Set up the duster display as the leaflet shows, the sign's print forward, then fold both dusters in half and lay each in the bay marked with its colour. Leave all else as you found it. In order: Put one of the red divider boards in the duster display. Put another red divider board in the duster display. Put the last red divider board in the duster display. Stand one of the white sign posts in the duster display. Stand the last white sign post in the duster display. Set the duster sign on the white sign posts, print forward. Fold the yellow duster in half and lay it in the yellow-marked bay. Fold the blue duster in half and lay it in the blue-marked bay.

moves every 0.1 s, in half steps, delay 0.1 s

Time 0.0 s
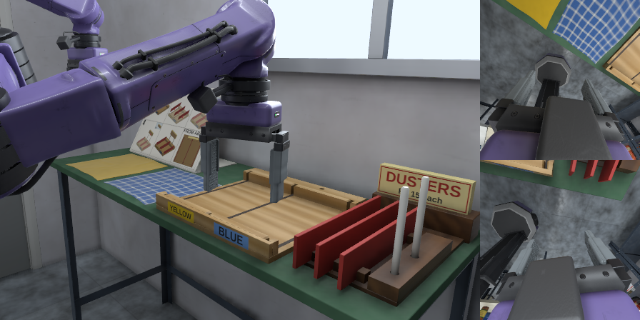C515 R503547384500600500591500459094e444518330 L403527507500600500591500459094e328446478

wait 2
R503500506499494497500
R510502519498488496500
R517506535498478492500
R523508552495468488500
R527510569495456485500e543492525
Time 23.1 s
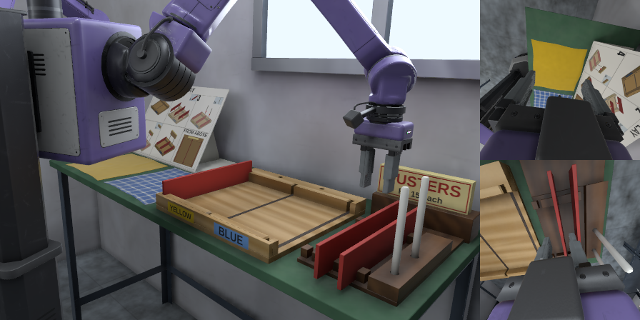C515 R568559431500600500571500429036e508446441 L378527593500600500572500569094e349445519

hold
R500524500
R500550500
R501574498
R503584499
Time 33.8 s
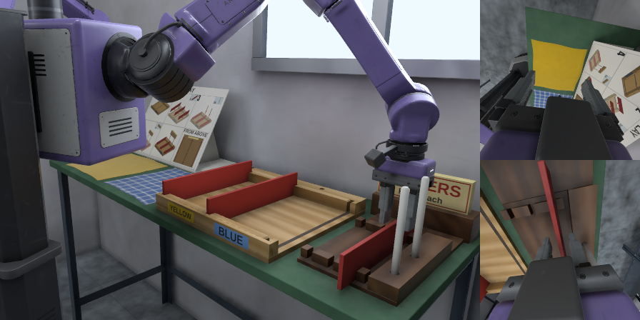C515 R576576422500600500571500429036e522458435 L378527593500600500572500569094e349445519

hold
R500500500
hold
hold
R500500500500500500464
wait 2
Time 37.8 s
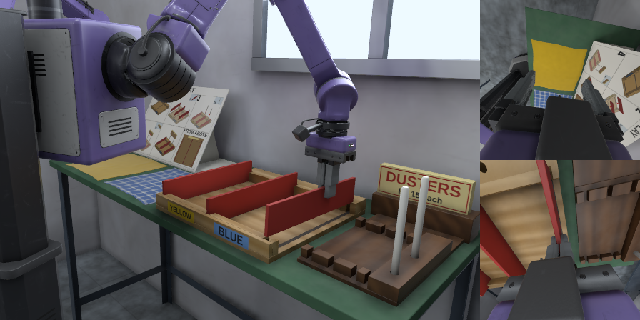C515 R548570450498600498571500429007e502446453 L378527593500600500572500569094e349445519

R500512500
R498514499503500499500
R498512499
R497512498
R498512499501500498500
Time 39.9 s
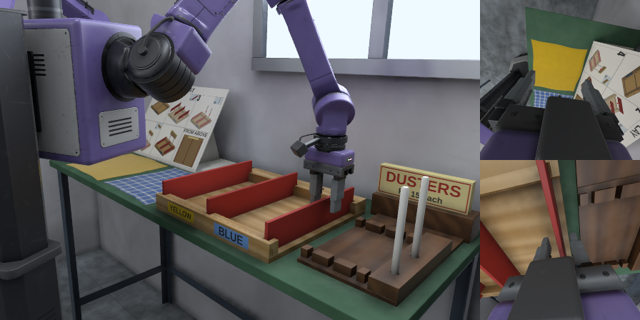C515 R548577450500600500571500429040e507449451 L378527593500600500572500569094e349445519

R500398500
R499380497e410450496
R500372496e406456499
R508374486e412470512
R522380471e431486523
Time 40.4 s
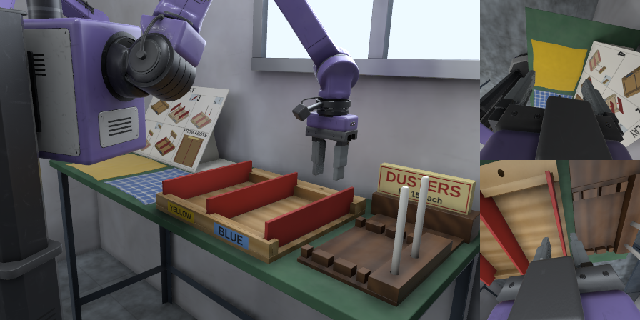C515 R548557450500600500571500429040e492439450 L378527593500600500572500569094e349445519

R537400448e465500528
R555426425e508510523
R566456406e544516507
R574482397e569518485
R577498392e579518463
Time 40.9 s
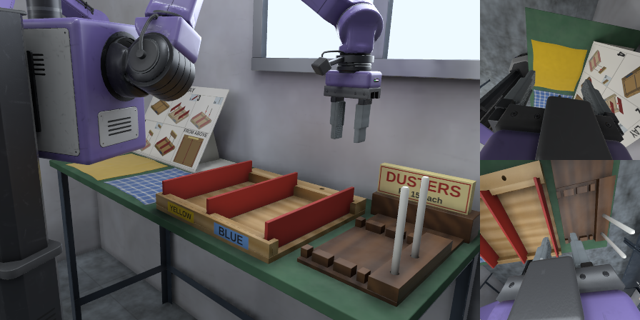C515 R556537439500600500571500429040e486439453 L377527593500600500572500569094e349445519

R575504391e583520449
R574506393e580522442
R570506395e578532453
R563506407e567536467
R551504428e553532476
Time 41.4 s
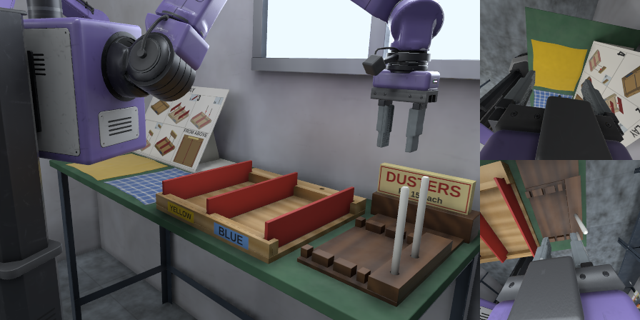C515 R572537416499600500571501429040e503443444 L378527593500600500572500569094e349445519

R535504451e534522481
Re519510488
R507500488
hold
hold
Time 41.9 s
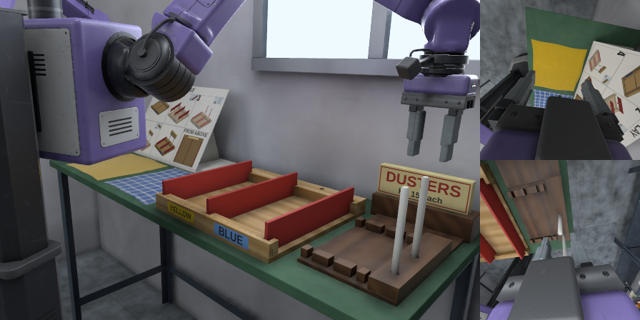C515 R579537406499600500571500429040e510448440 L378527593500600500572500569094e349445519

hold
R500520500
R498538499
R498556499
R498560499501500498500
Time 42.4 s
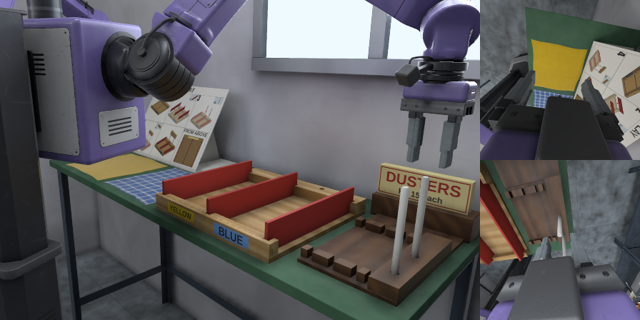C515 R579541406500600500571500429040e511448439 L378527593500600500572500569094e349445519

R500556500
R500546500
R498530499
R498514499
hold
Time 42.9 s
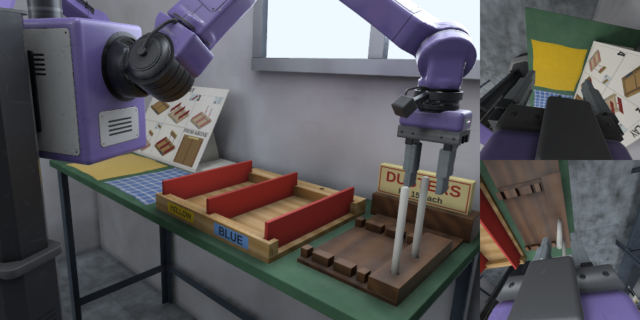C515 R579551406500600500571500429040e515451438 L378527593500600500572500569094e349445519

hold
R500498500500500500460
hold
hold
R500500500
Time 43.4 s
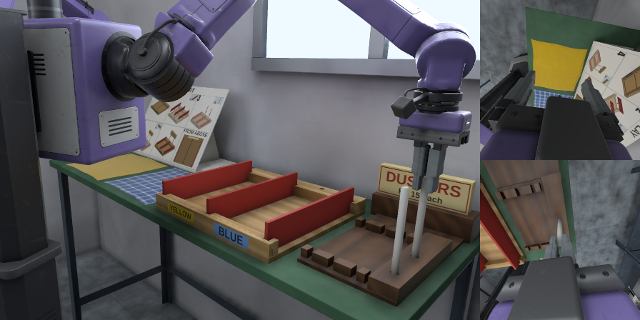C515 R579551406500600500571500429011e515452438 L378527593500600500572500569094e349445519

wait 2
R500468500
R499436502e474480513
R496398511e458468520
R487386527
R472404560
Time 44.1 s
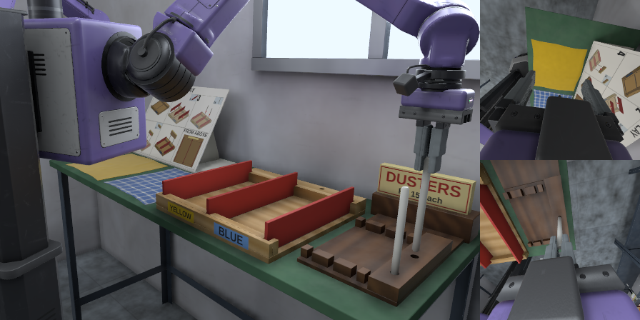C515 R579540407501600500571500429011e512449440 L378527593500600500572500569094e349445519

R456436592
R446470617
R442488628499500502500e426486573
R442498633e427494571
R439502633e427498566
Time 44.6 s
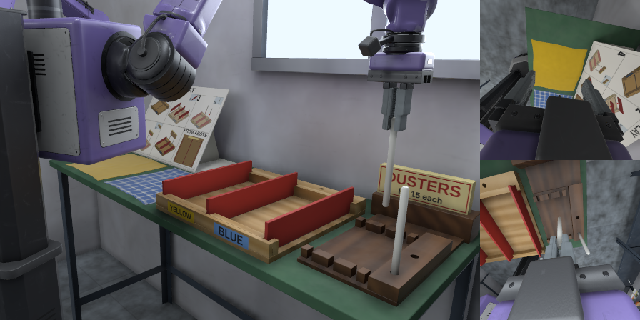C515 R569529427501600499571499429011e497442450 L378527593500600500572500569094e349445519

R439504633e427500557
R440504632e428504553
R440504632e429508547
R442502633e431510543
R441502634e434512538
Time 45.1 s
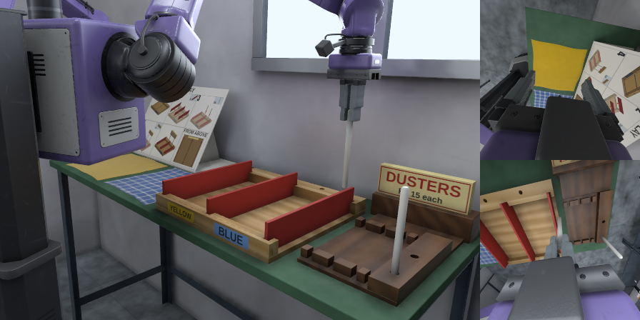C515 R558529452501600499571499429011e481442464 L378527593500600500572500569094e349445519

R441502634e438514536
R439504633
R439504633e456504512
R439504633e474492492
R442502633e491484479
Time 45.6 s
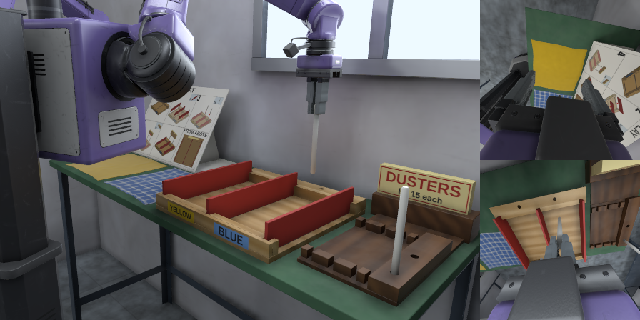C515 R544530483501600499571499429011e468445471 L378527593500600500572500569094e349445519

R442500633e504488481
R443504631e510496490
R447518620e516504505
R455536601502500501500e522510513
R471550566e529510514
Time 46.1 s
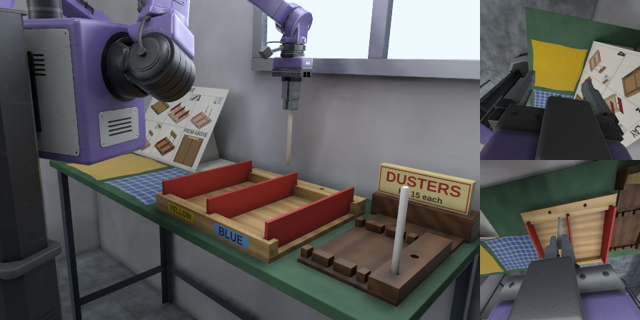C515 R533532510500600499571499429011e467444469 L378527593500600500572500569094e349445519

R486554536e528510512
R496542511e518508508
hold
hold
hold
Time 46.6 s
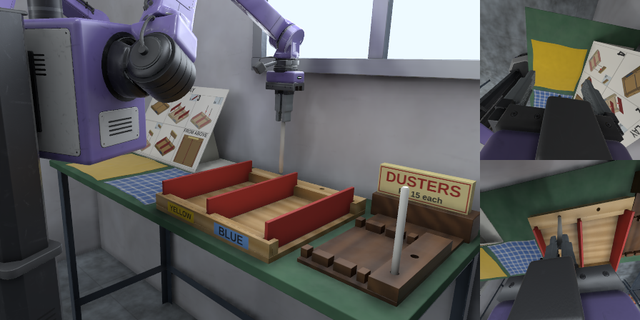C515 R530540516500600499571500429011e471446471 L378527593500600500572500569094e349445519

hold
hold
hold
R501504498
R498508499502500501500
R497512498
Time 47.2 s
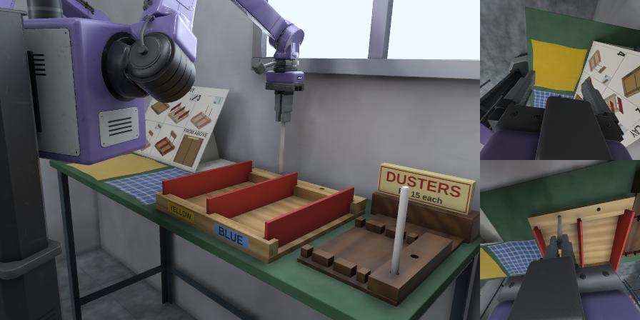C515 R530540516500600499571500429011e471446471 L378527593500600500572500569094e349445519

R498512499
R500512500
R500512500
R500514500
R500514500
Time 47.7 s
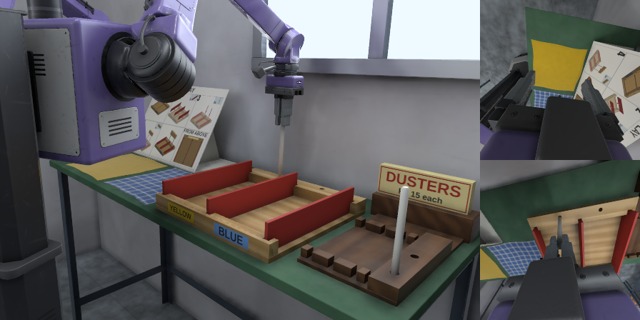C515 R530543516499600500571500429011e472446472 L378527593500600500572500569094e349445519

R500514500
R498514499
R498514499
R500514500
R500514500
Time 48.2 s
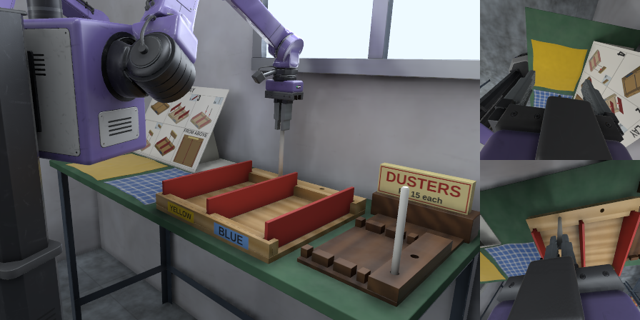C515 R530546516500600500571500429011e473447473 L378527593500600500572500569094e349445519

R500512500
R500512500
R500512500
R500514500
R500514500
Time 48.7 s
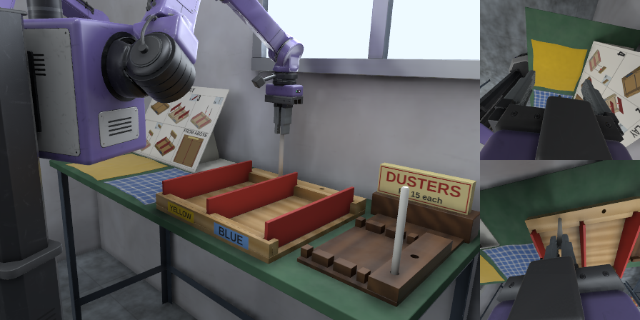C515 R530549516500600500571500429011e474448474 L378527593500600500572500569094e349445519

R501512498
hold
hold
hold
hold
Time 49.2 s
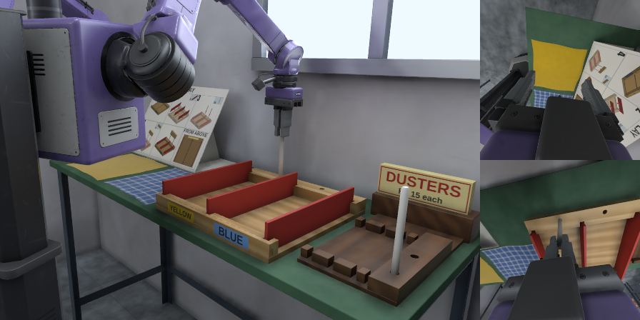C515 R530550516500600500571500429011e474448474 L378527593500600500572500569094e349445519

R502500501500500500500
hold
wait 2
R500500500500500500529
hold
hold
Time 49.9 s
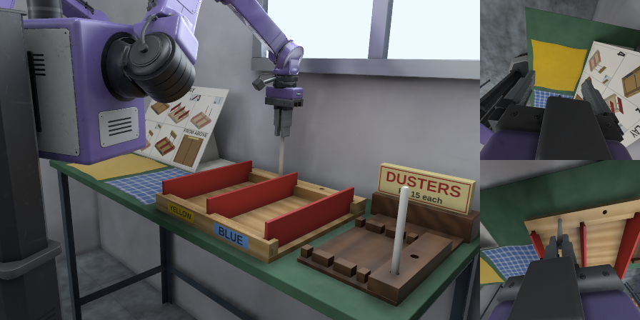C515 R530550516499600500571501429027e474448474 L378527593500600500572500569094e349445519

hold
hold
R500478500
R499450497
R505424480
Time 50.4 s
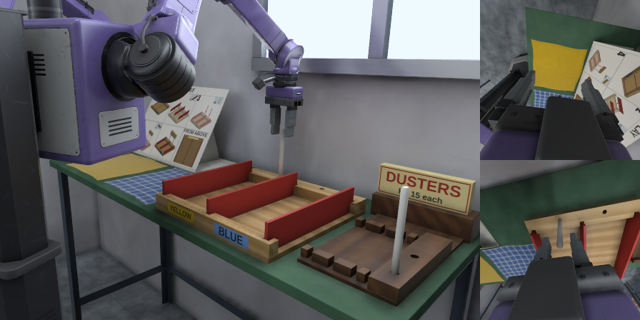C515 R530549516499600500571501429040e474448474 L378527593500600500572500569094e349445519

R511416453
R522436418
R531464391500500500500
R536490373e501472450
R539500368
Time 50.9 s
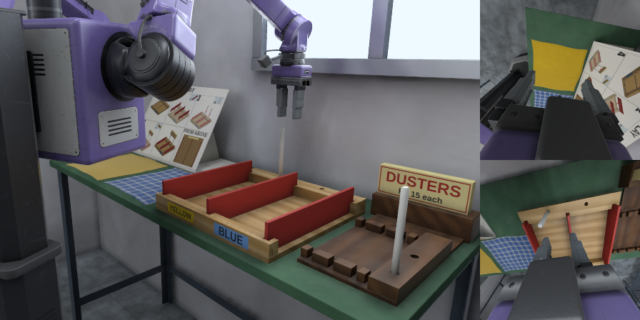C515 R534536502500600501571501429040e472441464 L378527593500600500572500569094e349445519

R538504367
R536504366
R537504364e511488469
R539504365e506498494
R539502365e504506516
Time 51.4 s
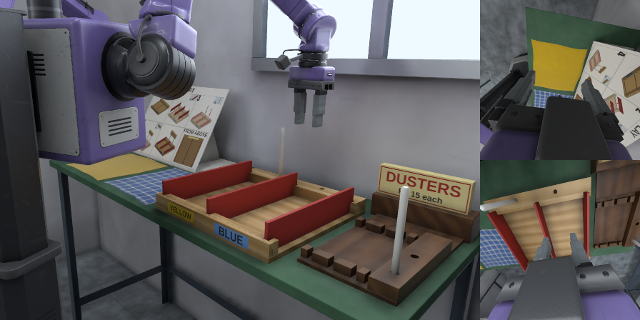C515 R542536474499600501571501429040e474436453 L378527593500600500572500569094e349445519

R539502365e513512526
R539502365e525516528
R539502365e539514513
R541502365e550514506
R541502365e557510489
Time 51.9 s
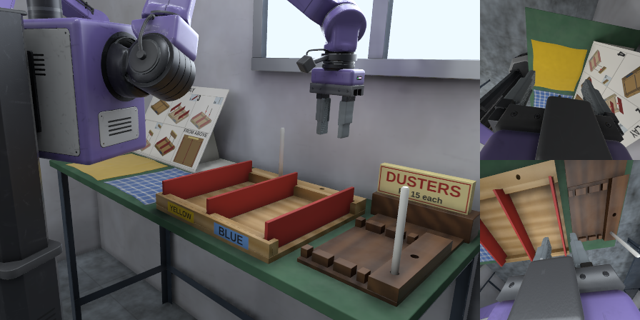C515 R549537448499600501571501429040e478438456 L378528593500600500572500569094e349445519

R540502364e563506474
R540502364e569510473
R540502364e570514467
R540502364e571516458
R539502368e572522459
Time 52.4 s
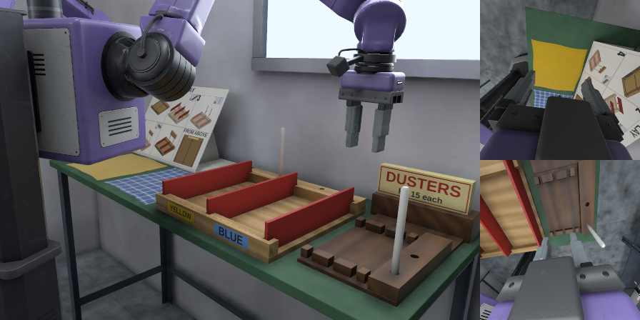C515 R557537420499600501571501429040e492440451 L378527593500600500572500569094e349445519

R537500371e570524455
R532500389497500498500e558524460
R525500413e546522469
R518500446e532518489
Re521516503
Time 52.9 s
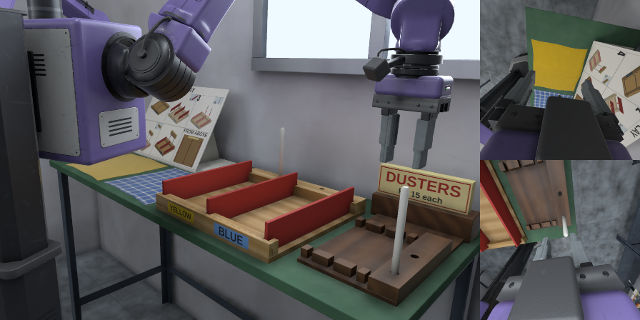C515 R564538394500600501571501429040e505444441 L378527592500600500572500569094e349445519

R505498491
hold
hold
hold
R499520497
R498538499
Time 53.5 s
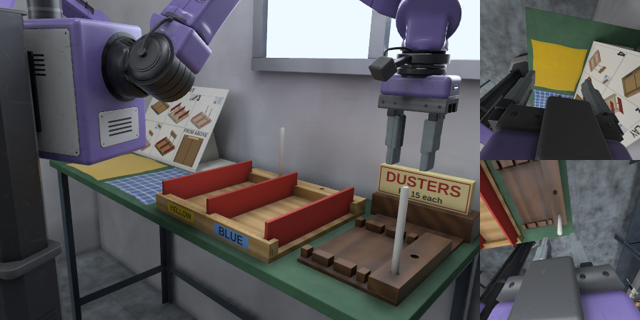C515 R565537392500600500571500429040e508446441 L378527593500600500572500569094e349445519

R498556499
R500560500
R500556500e525518496
R500546500
R498528499
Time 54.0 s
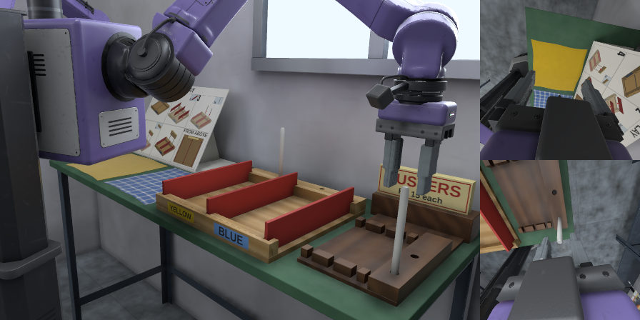C515 R565548392500600500571500429040e512449440 L378527593500600500572500569094e349445519

R498514499
hold
hold
hold
R500500500500500500460
hold
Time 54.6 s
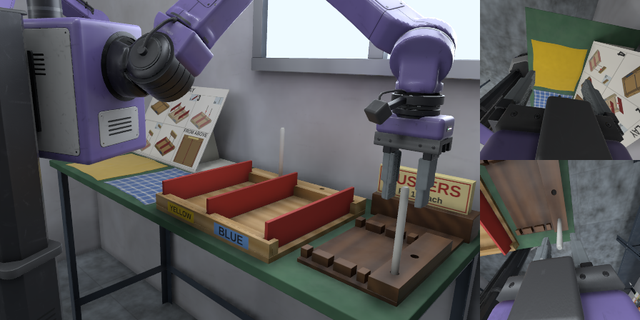C515 R565551391500600500571500429040e513450439 L378527593500600500572500569094e349445519

hold
hold
hold
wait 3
R500470500
R499440502
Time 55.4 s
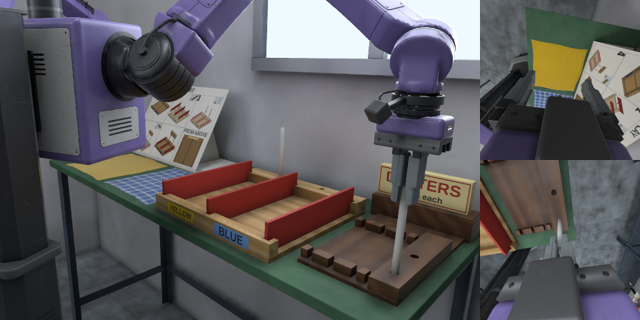C515 R565551392500600500571500429011e513450439 L378527593500600500572500569094e349445519

R499404509
R497390521e451472529
R494404554
R490432589
R487464618
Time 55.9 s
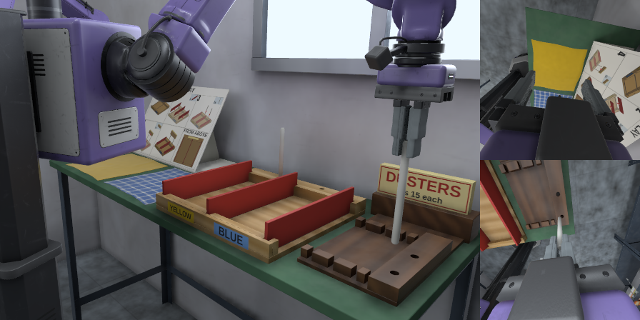C515 R564532397501600500571499429011e505445444 L378527592500600500572500569094e349445519

R487484631e445496572
R485498634
R484502636
R485504637
R485502637e449512556
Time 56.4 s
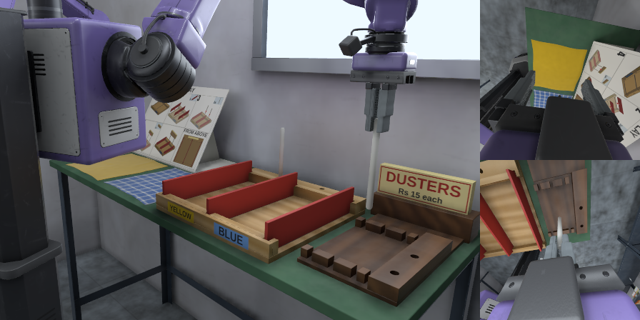C515 R562529424500600499571499429011e493444458 L378527593500600500572500569094e349445519

R485504637
R485504637
R485502637501500503500
R486502635e461520540
R486502635e466522538
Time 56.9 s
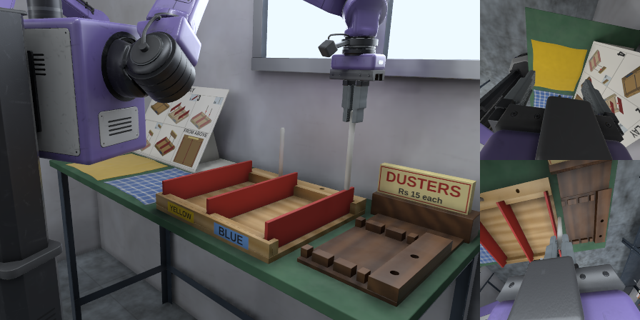C515 R559530453500600499571499429011e482446469 L378527593500600500572500569094e349445519

R485502637e470522536
R485502637e475520532
R486506635e481522528
R487522618e490526529
R491540596
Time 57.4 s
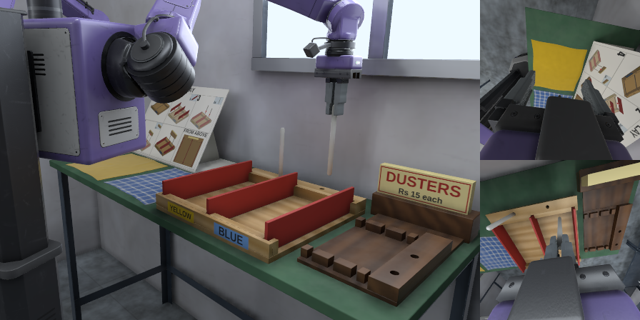C515 R556530481499600499571500429011e476451477 L378527593500600500572500569094e349445519

R494554559
R497554529
R500538507
R500520500
hold
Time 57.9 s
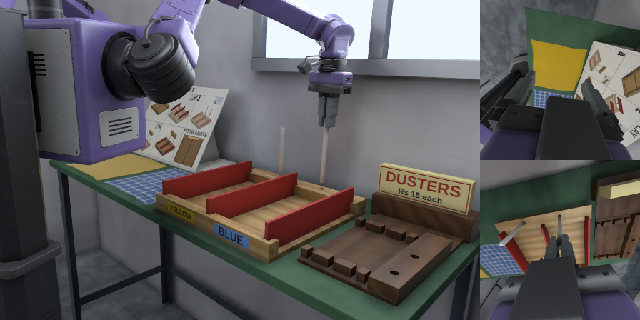C515 R555539491499600499571500429011e477456481 L378527593500600500572500569094e349445519

R500502500
hold
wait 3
R498504499
R498508499499500497500
R498512499
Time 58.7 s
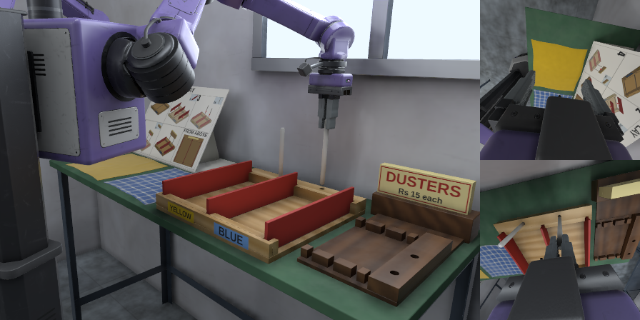C515 R555540491499600499571500429011e477456482 L378527593500600500572500569094e349445519

R498512499
R500514500
R500514500
R500514500
R500514500
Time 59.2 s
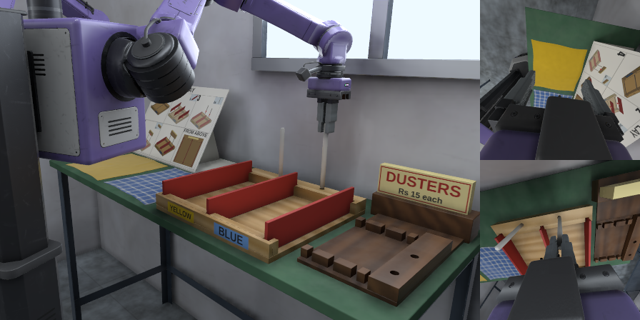C515 R555543491500600499571499429011e477457482 L378527593500600500572500569094e349445519

R500514500
R498514499
R500512500
R500512500
R500512500e502510508
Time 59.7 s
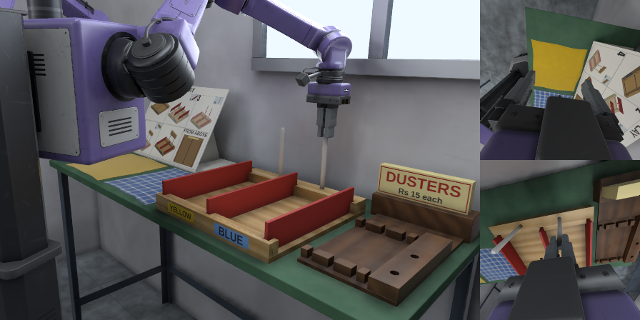C515 R555546491500600499571499429011e478458483 L378527593500600500572500569094e349445519

R500514500
R500514500
R500514500
R500514500
R500512500
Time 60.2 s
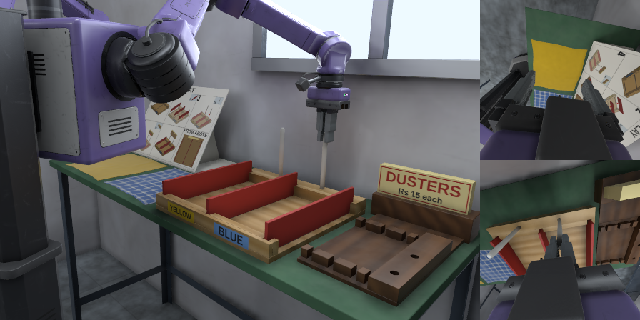C515 R555549491500600499571499429011e478460484 L378527593500600500572500569094e349445519

R500508500
hold
hold
R500502500500500500537
hold
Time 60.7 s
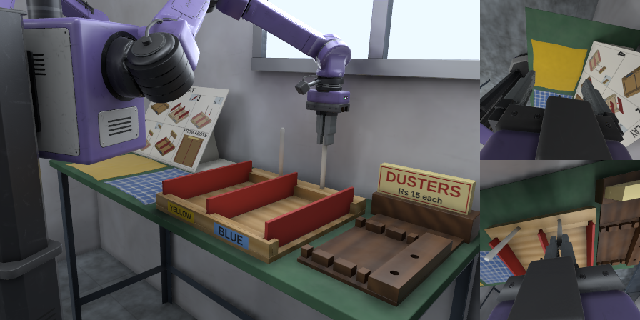C515 R555550491500600499571499429011e479460484 L378527593500600500572500569094e349445519

hold
hold
R499484497
R499456497
R508438493500492500500
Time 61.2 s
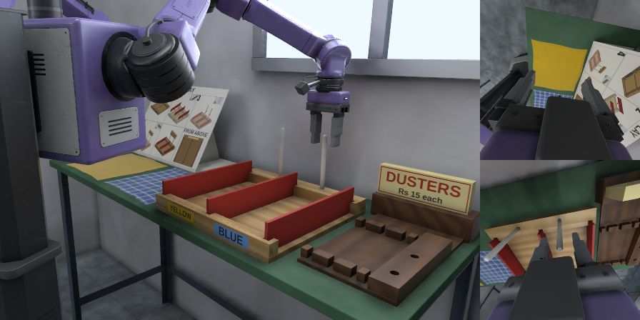C515 R555550491500600499571499429048e479460484 L378527593500600500572500569094e349445519

R522442485501478498500e508480482
R537462475501466498500e525488485
R549486468501458498500e538496487
R554502467499454497500
R554508467499454497500
